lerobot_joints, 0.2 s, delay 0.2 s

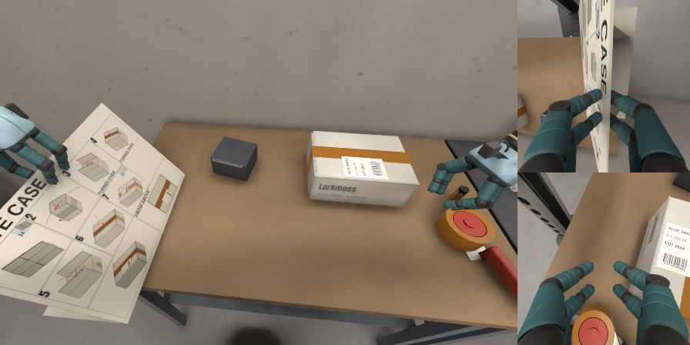R joints 43 76 -35 85 109 -103 -5, 420 -400 182, -13 49 -86, 97 24 -1, 26, tips 19 -21 131, 19 21 131, -19 21 131, -19 -21 131. L joints 82 80 -67 96 -77 103 104, 431 402 248, -1 -21 -98, 9 97 -21, 0, tips 19 6 130, 19 -9 131, -19 -9 130, -19 6 130. Torso joints 752. Base. Head 0 49. Camera 131 -1 590, 66 0 -75, 0 -100 0
{"right_j1.pos": 43.0, "right_j2.pos": 75.7, "right_j3.pos": -34.7, "right_j4.pos": 84.9, "right_j5.pos": 109.4, "right_j6.pos": -102.8, "right_j7.pos": -5.2, "right_grip.pos": 23, "right_thumb_x.pos": 18.5, "right_thumb_y.pos": -20.8, "right_thumb_z.pos": 131.3, "right_index_x.pos": 18.6, "right_index_y.pos": 21.3, "right_index_z.pos": 131.5, "right_middle_x.pos": -18.6, "right_middle_y.pos": 21.3, "right_middle_z.pos": 131.0, "right_ring_x.pos": -18.6, "right_ring_y.pos": -21.4, "right_ring_z.pos": 130.8, "left_j1.pos": 82.2, "left_j2.pos": 80.2, "left_j3.pos": -66.6, "left_j4.pos": 96.4, "left_j5.pos": -77.5, "left_j6.pos": 102.8, "left_j7.pos": 103.9, "left_grip.pos": 0, "left_thumb_x.pos": 18.6, "left_thumb_y.pos": 5.6, "left_thumb_z.pos": 130.3, "left_index_x.pos": 18.6, "left_index_y.pos": -9.0, "left_index_z.pos": 130.6, "left_middle_x.pos": -18.6, "left_middle_y.pos": -8.9, "left_middle_z.pos": 130.3, "left_ring_x.pos": -18.6, "left_ring_y.pos": 5.7, "left_ring_z.pos": 130.3, "t1.pos": 752.2, "forward.pos": 0.0, "left.pos": 0.0, "turn_left.pos": 0.0, "pan.pos": 0.0, "tilt.pos": 48.7}

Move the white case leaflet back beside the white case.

{"right_j1.pos": 42.7, "right_j2.pos": 76.1, "right_j3.pos": -34.6, "right_j4.pos": 85.0, "right_j5.pos": 109.0, "right_j6.pos": -102.5, "right_j7.pos": -6.8, "right_grip.pos": 23, "right_thumb_x.pos": 18.5, "right_thumb_y.pos": -20.8, "right_thumb_z.pos": 131.3, "right_index_x.pos": 18.6, "right_index_y.pos": 21.4, "right_index_z.pos": 131.3, "right_middle_x.pos": -18.6, "right_middle_y.pos": 21.2, "right_middle_z.pos": 131.0, "right_ring_x.pos": -18.6, "right_ring_y.pos": -21.3, "right_ring_z.pos": 130.9, "left_j1.pos": 84.1, "left_j2.pos": 77.5, "left_j3.pos": -64.8, "left_j4.pos": 101.2, "left_j5.pos": -75.8, "left_j6.pos": 104.8, "left_j7.pos": 112.2, "left_grip.pos": 0, "left_thumb_x.pos": 18.6, "left_thumb_y.pos": -14.3, "left_thumb_z.pos": 118.5, "left_index_x.pos": 18.6, "left_index_y.pos": 22.0, "left_index_z.pos": 111.3, "left_middle_x.pos": -18.6, "left_middle_y.pos": 20.1, "left_middle_z.pos": 111.8, "left_ring_x.pos": -18.6, "left_ring_y.pos": -22.2, "left_ring_z.pos": 110.4, "t1.pos": 752.3, "forward.pos": -0.2, "left.pos": 0.0, "turn_left.pos": 0.0, "pan.pos": -0.1, "tilt.pos": 48.7}
